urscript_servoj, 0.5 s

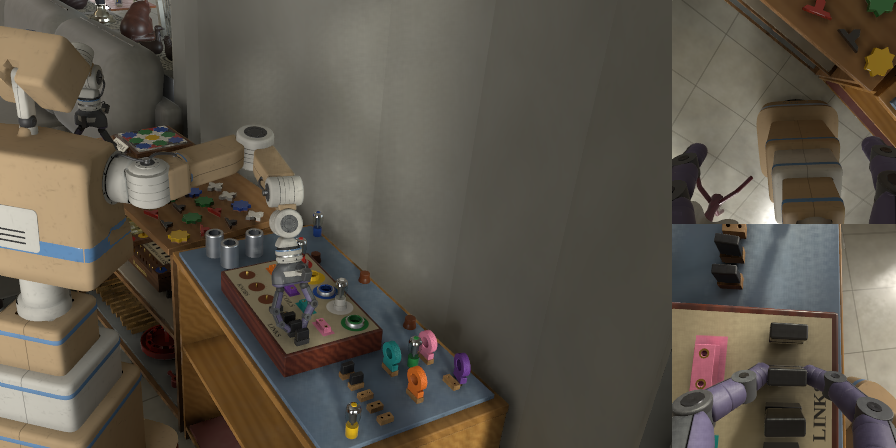R joints 98 27 95 123 58 -3 -12, 25 -631 98, -33 -23 -92, -67 74 5, 23, tips 0 -19 145, 0 21 146. L joints 132 -2 -113 80 -73 42 -99, 404 69 255, 0 0 -100, 0 -100 0, 126, tips 0 75 146, 0 -74 147. Torso joints 396. Base. Camera -1322 -980 1079, 87 18 -46, 23 -97 6
servoj([1.7103, 0.4764, 1.6638, 2.1419, 1.0155, -0.0437, -0.2073]) # right
rq_move(208) # right
set_thumb([0.000, -0.019, 0.145]) # right
set_index([0.000, 0.021, 0.146]) # right
servoj([2.3069, -0.0411, -1.9698, 1.3987, -1.2758, 0.7388, -1.7293]) # left
rq_move(0) # left
set_thumb([0.000, 0.075, 0.146]) # left
set_index([0.000, -0.074, 0.147]) # left
set_torso([0.396])
set_base([0.000, 0.000, 0.0000])

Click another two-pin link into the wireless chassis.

servoj([1.7847, 0.4967, 1.5517, 2.1375, 1.0620, 0.0365, -0.2686]) # right
rq_move(157) # right
set_thumb([0.000, -0.033, 0.146]) # right
set_index([0.000, 0.034, 0.146]) # right
servoj([2.3066, -0.0419, -1.9693, 1.3989, -1.2759, 0.7383, -1.7283]) # left
set_base([0.000, 0.000, 0.0004])
